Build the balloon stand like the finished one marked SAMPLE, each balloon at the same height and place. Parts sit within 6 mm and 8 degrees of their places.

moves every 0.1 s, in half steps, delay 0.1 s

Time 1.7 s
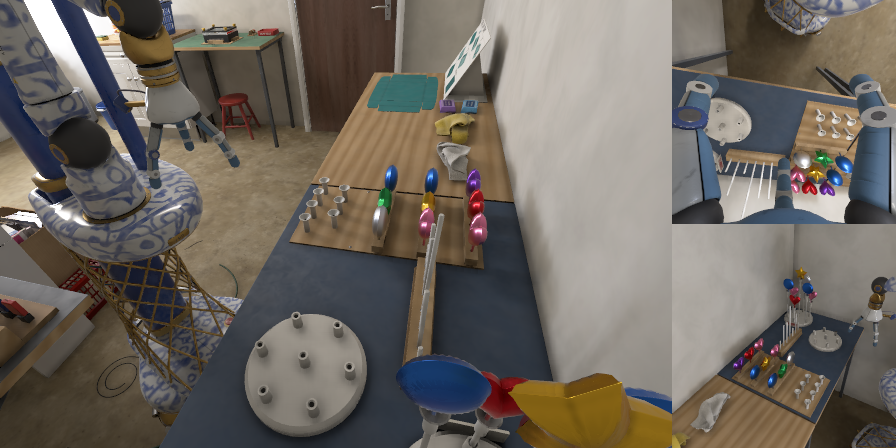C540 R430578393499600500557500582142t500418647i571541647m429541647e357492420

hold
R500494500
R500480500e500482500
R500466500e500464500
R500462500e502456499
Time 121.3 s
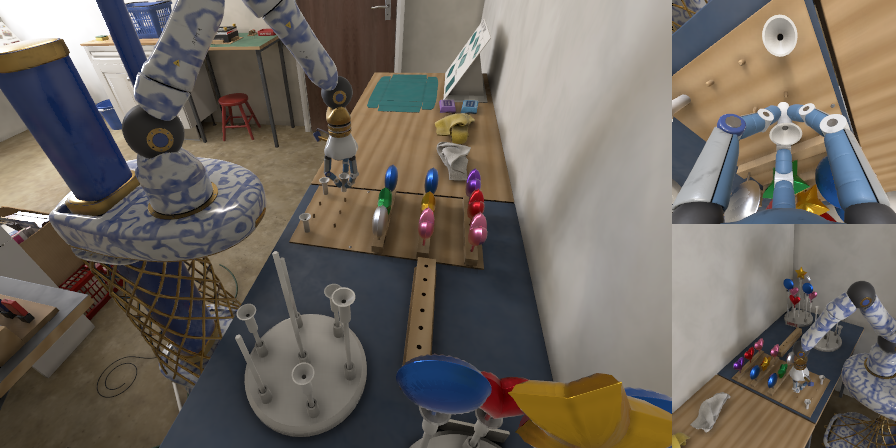C540 R500631451500600500596500528010t500488647i512506648m488507648e451503439

R482414432
R480418424
R478420423
R477422419
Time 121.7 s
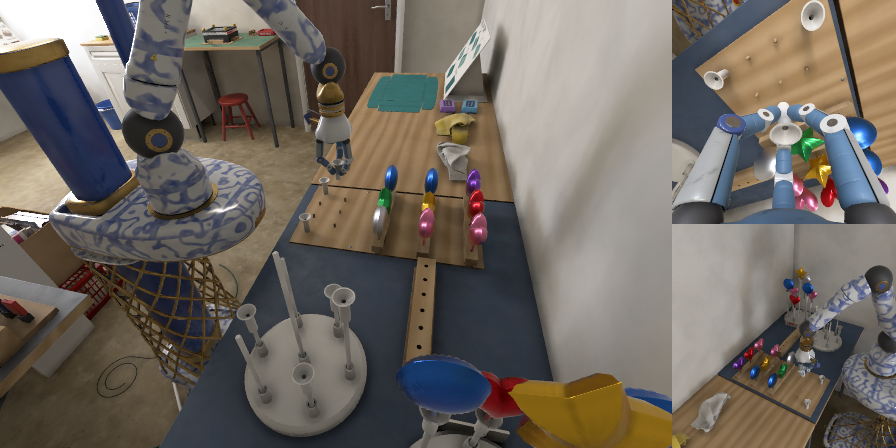C540 R497615440501600500596499528010t500488647i512506648m488507648e439492428

R475426417
R476430413
R474432411
R474434411
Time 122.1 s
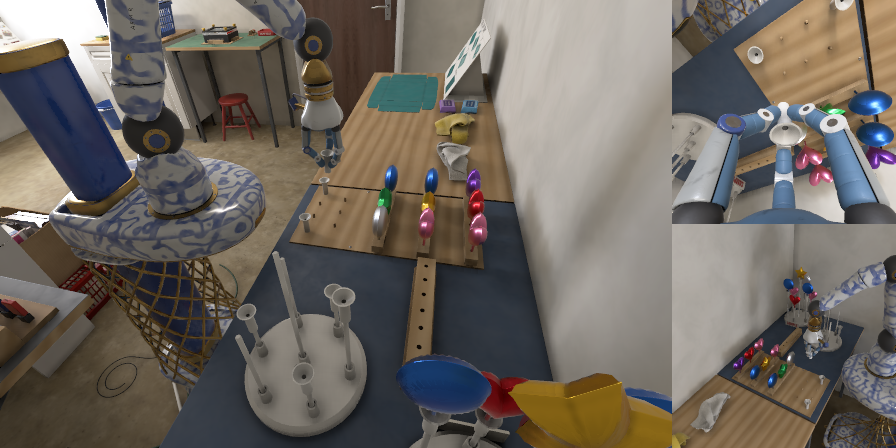C540 R492597421501600501596499528010t500488647i512506648m488507648e425486416

R473436409
R473440407
R470444404
R470450402
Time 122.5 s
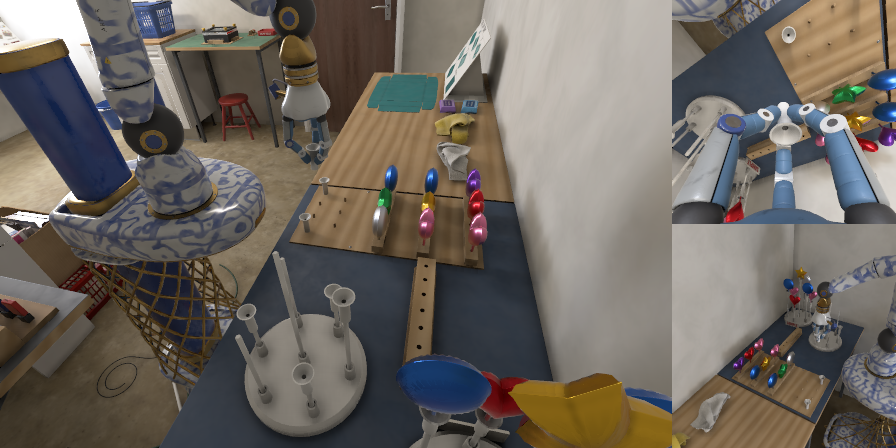C540 R487585405501600501596499528010t500488647i512506648m488507648e413484408

R470454400
R469462398
R469468394
R468476392
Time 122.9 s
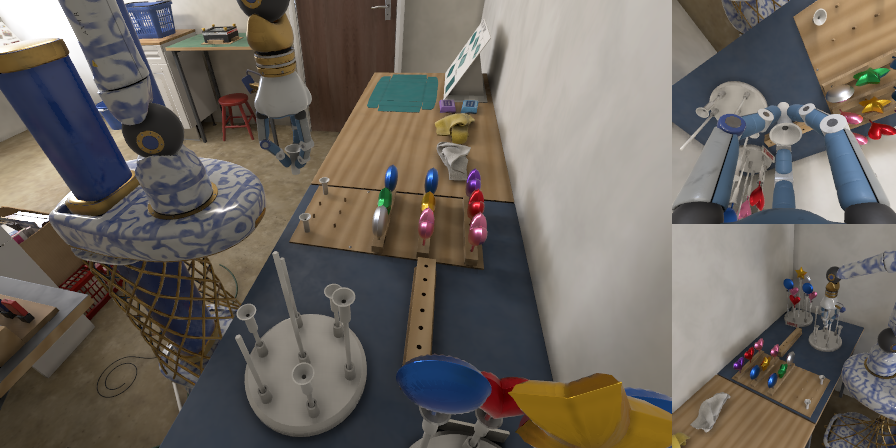C540 R480574382501600501596499528010t500488647i512506648m488507648e406484405

R468482392
R470492392
R472500389
R476508389
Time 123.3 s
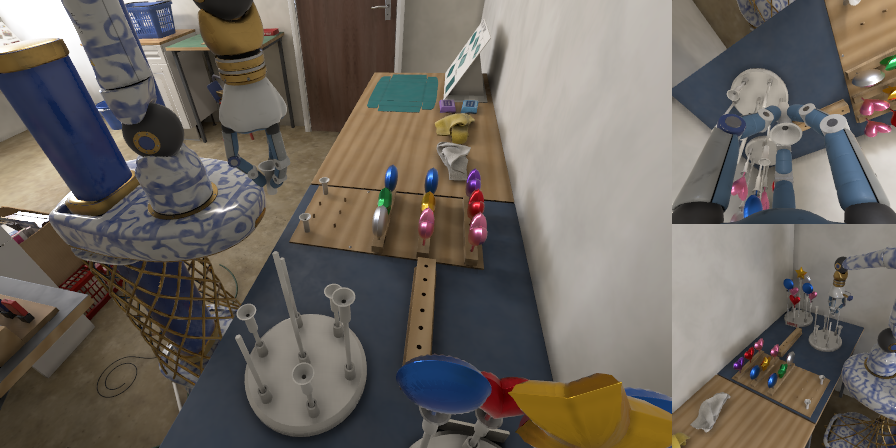C540 R473570360500600501596499528010t500488647i512506648m488507648e409484404

R480514390e592514493
R482522389e603522483
R486528391e600530468
R486534391e590538447
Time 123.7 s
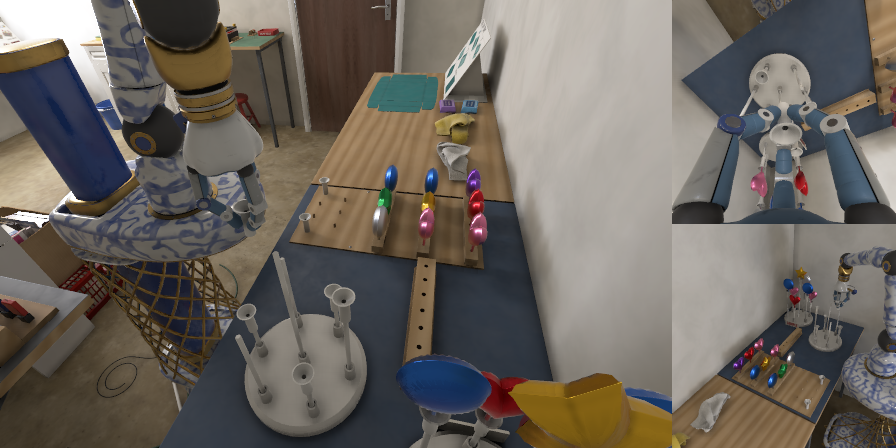C540 R468572337500600501596499528010t500488647i512506648m488507648e427487402

R489538394e576542437
R491536408e558540439
R495530430498500498500e539532448
R499518460
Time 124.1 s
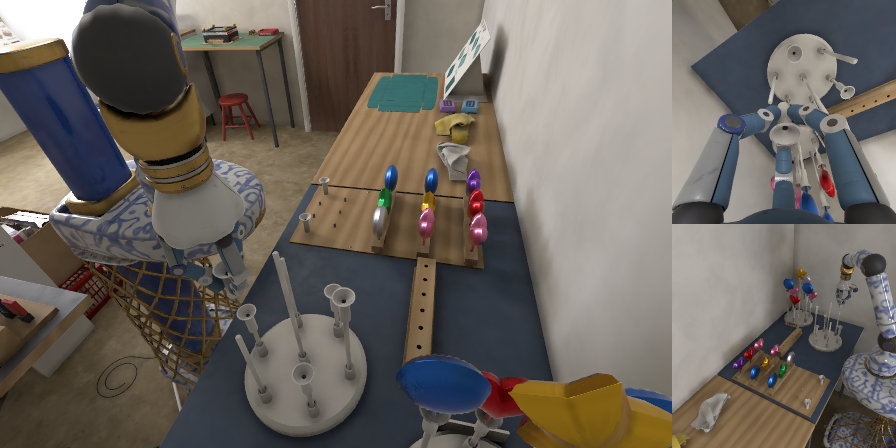C540 R466580316500600501596500528010t500488647i512506648m488507648e443495390

hold
R500500498
hold
R500502500498500498500
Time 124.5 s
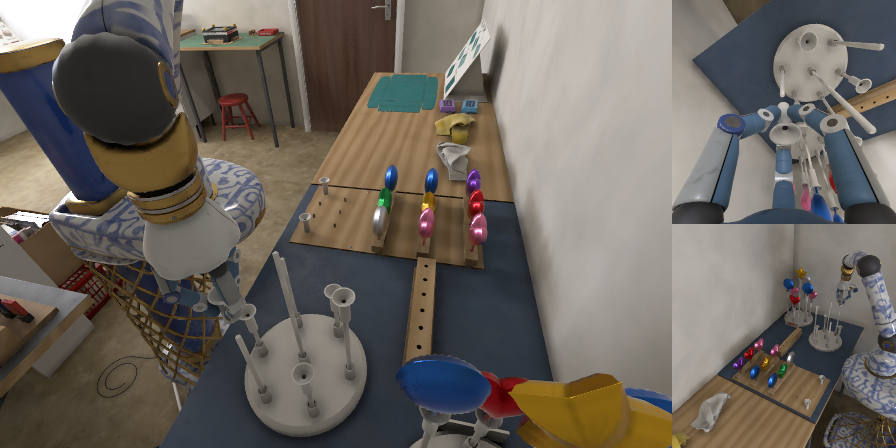C540 R466582311500600501596499528010t500488647i512506648m488507648e446497386

R500516500497500494500
R496530499496500491500
R496536499494500487500
R496536499494500487500
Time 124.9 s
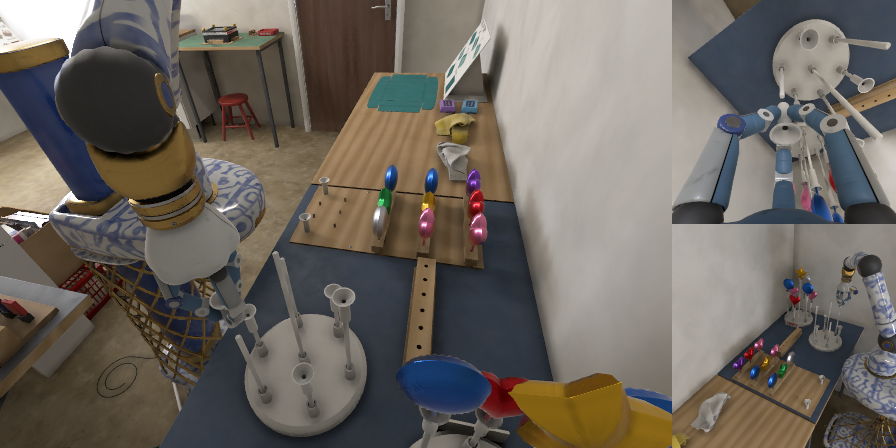C540 R465585310504600499596496528010t500488647i512506648m488507648e445497386

R498532500496500491500
R498524498
R500520500500500498500
R500518502
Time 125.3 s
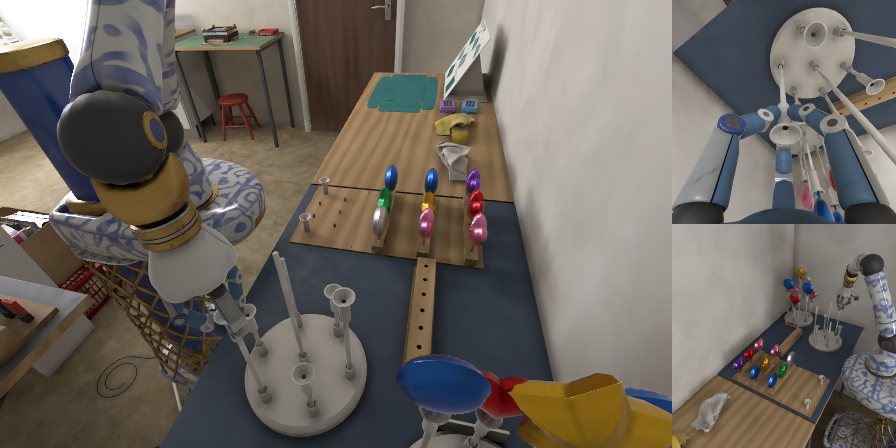C540 R465592310511599496596491528010t500488647i512506648m488507648e443496386

R500520500
R498520498
R498514500
hold
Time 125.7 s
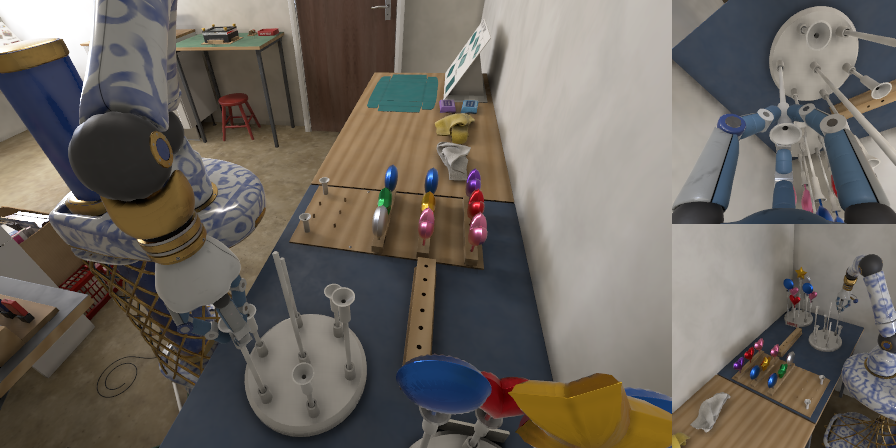C540 R465596310511599496595490528010t500488647i512506648m488507648e444497384

hold
hold
Rt500501499i499500499m501499499
Rt500501500m501500500
Rt500499500i501500500m500501500
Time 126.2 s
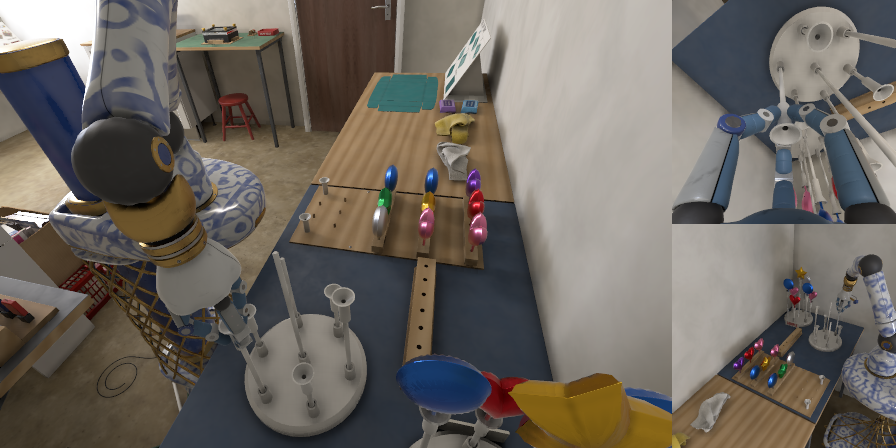C540 R465597310511599496595490528011t500487647i512506648m488507648e444497384

Rt500499500m500501500
Rt500498500i501500500m499501500
R500496500t500497500i502501500m498501500
R500478500t500495499i505503499m496502499
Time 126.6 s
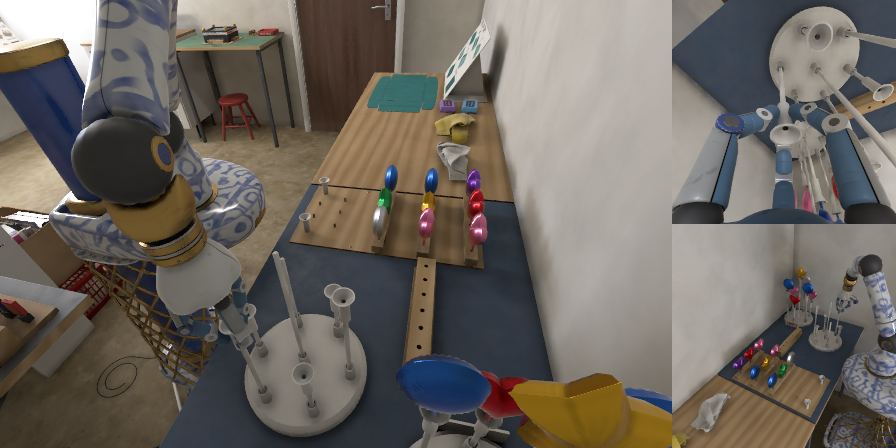C540 R465597310511599496595490528014t500486648i514507648m486508648e444497384

R500458500t500491499i508505499m493504498
R499448504t500487499i511507499m489506498
R498446511t500488499i510507499m490506499e484486523
R497444537t500492500
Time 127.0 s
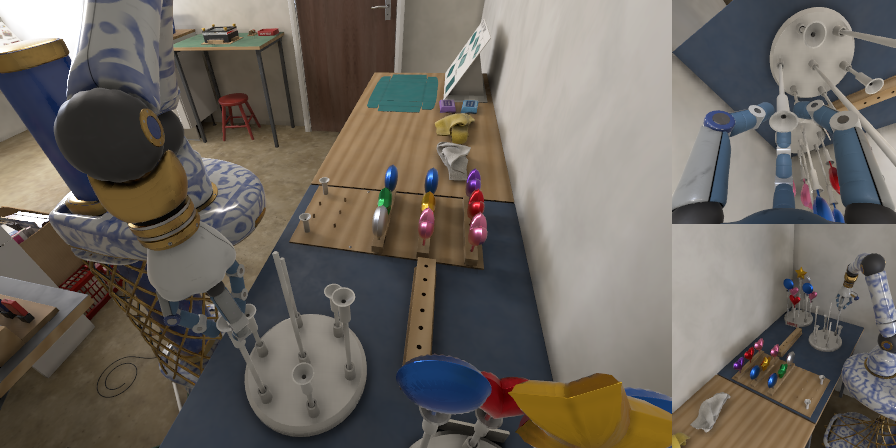C540 R465590310511599496595490528030t500477647i520511647m480511647e442495386

R496442566500500502500
R494454589
R498474600502500502500
R503498607503500504500
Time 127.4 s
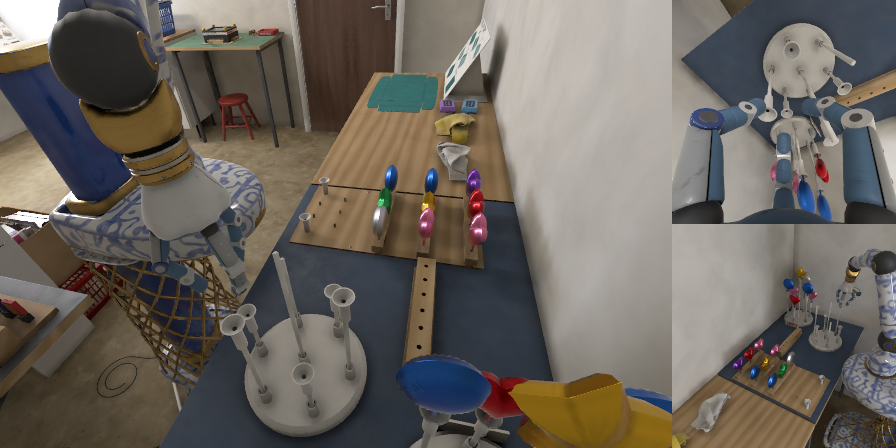C540 R464578323511599495595491528046t500469647i527516646m473515647e430488397

R507516608
R513532605503500504500
R514540601
R516542601
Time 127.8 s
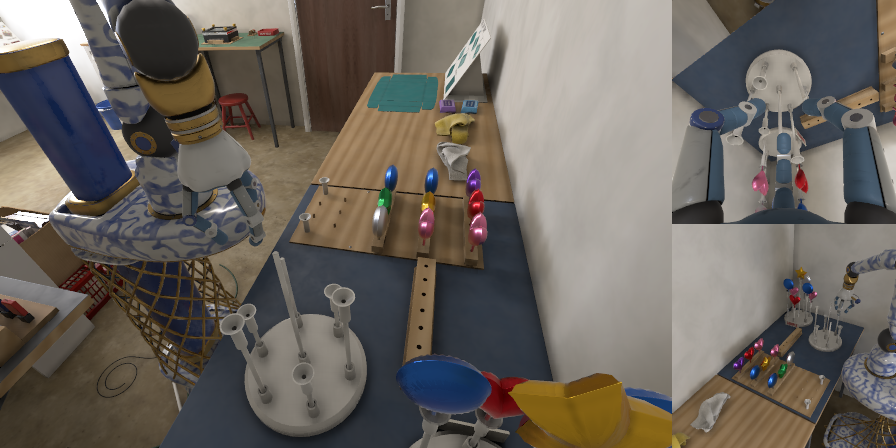C540 R465580342510599496596492528046t500469647i527516646m473515647e411484403

R518542600502500502500
R518542600503500504500
R520544600
R520542600504500501500
